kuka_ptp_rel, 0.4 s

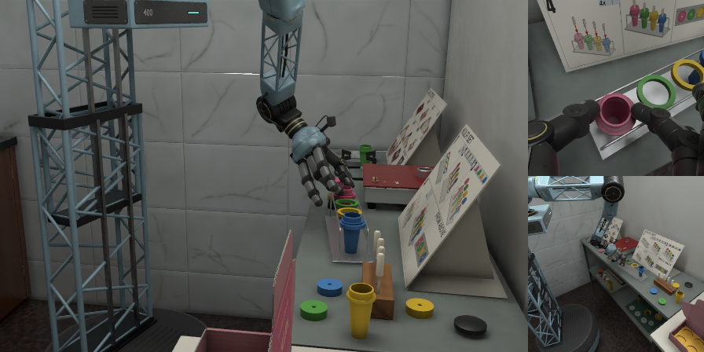R joints 17 86 30 120 16 -75 58, 648 98 107, 73 -10 -68, -12 -99 2, 36, tips 0 -31 176, 30 97 176, 0 28 178, -30 95 176. Torso joints 836. Camera 1111 -1269 527, -43 86 -27, 89 45 0

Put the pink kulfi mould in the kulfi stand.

PTP_REL {A1 -0.08, A2 0.12, A3 0.40, A4 -0.03, A5 0.94, A6 -0.59, A7 0.19}
GRIP(42.4)
SET_thumb({thumb_x 0.0, thumb_y -3.5, thumb_z 0.3})
SET_middle({middle_x 0.0, middle_y 3.9, middle_z 0.3})
